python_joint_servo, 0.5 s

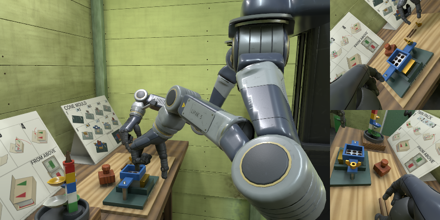R joints 10 32 -1 72 42 -99 -53, 504 -145 94, -24 15 -96, 52 85 1, 18, tips 15 23 124, 15 70 125, 6 44 74, -10 40 66, -22 40 59. L joints 85 52 -117 134 25 -69 37, 347 152 140, 0 -1 -100, -94 35 0, 53, tips 15 0 124, 15 -93 125, 6 -43 74, -10 -40 66, -21 -39 60. Torso joints 659. Base. Camera 166 764 427, 21 -96 -18, -98 -22 -1
right.servo_j([0.182, 0.565, -0.025, 1.255, 0.728, -1.736, -0.929])
right.gripper.move(0.018)
right.move_thumb(0.015, 0.023, 0.124)
right.move_index(0.015, 0.070, 0.125)
right.move_middle(0.006, 0.044, 0.074)
right.move_ring(-0.010, 0.040, 0.066)
right.move_little(-0.022, 0.040, 0.059)
left.servo_j([1.475, 0.916, -2.034, 2.336, 0.431, -1.202, 0.641])
left.gripper.move(0.053)
left.move_thumb(0.015, 0.000, 0.124)
left.move_index(0.015, -0.093, 0.125)
left.move_middle(0.006, -0.043, 0.074)
left.move_ring(-0.010, -0.040, 0.066)
left.move_little(-0.021, -0.039, 0.060)
torso.move(0.659)
base.move(0.000, 0.000, 0.000)

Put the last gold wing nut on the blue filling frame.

right.servo_j([0.259, 0.630, 0.029, 1.005, 0.719, -1.641, -0.962])
right.move_thumb(0.016, 0.023, 0.124)
right.move_index(0.015, 0.069, 0.125)
right.move_middle(0.006, 0.043, 0.073)
right.move_ring(-0.010, 0.040, 0.065)
right.move_little(-0.021, 0.040, 0.058)
left.servo_j([1.475, 0.916, -2.035, 2.337, 0.431, -1.202, 0.641])
left.move_thumb(0.016, 0.000, 0.124)
left.move_index(0.015, -0.094, 0.125)
left.move_ring(-0.010, -0.040, 0.065)
